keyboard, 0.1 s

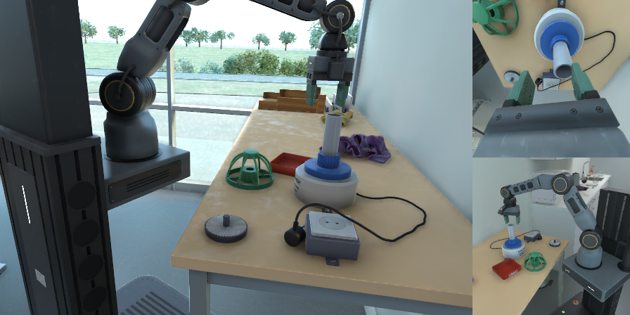R 224 130 810, 0 100 0, 100 0 10, 64. Base. Camera 382, 1 33 94, 100 -4 0

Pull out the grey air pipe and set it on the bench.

> d4 f12 s2 e2
